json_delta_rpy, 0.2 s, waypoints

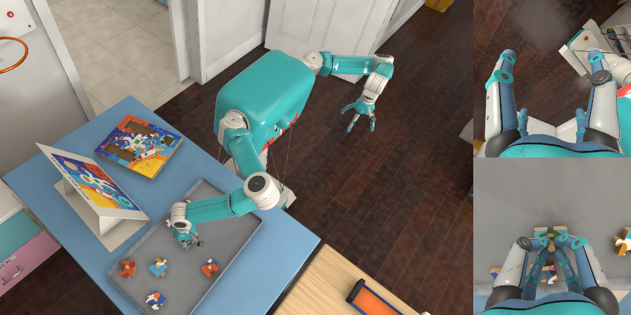R 138 -623 31, -1 0 -100, -73 -68 1, 14, tips 0 -14 123, 14 0 123, 0 14 124, -13 0 124. L 368 205 211, 0 0 -100, 0 -100 0, 126, tips 0 73 123, 73 0 123, 0 -73 123, -73 0 123. Base. Camera 557 -904 1277, -34 46 -82, 76 65 5

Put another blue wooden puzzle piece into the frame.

{"right": {"position": {"x": 0.7, "y": 0.0, "z": -0.2}, "rotation": {"roll": 0.0, "pitch": -0.1, "yaw": 0.0}, "grip": 0.04, "thumb": {"thumb_x": 0.0, "thumb_y": 4.6, "thumb_z": 0.0}, "index": {"index_x": -5.5, "index_y": 0.0, "index_z": -0.5}, "middle": {"middle_x": 0.0, "middle_y": -6.0, "middle_z": -0.5}, "ring": {"ring_x": 6.0, "ring_y": 0.0, "ring_z": -0.5}}, "left": {"position": {"x": -0.1, "y": 0.1, "z": 0.0}}, "base": {"forward": -0.2, "left": 0.0, "turn_left": 0.0}}
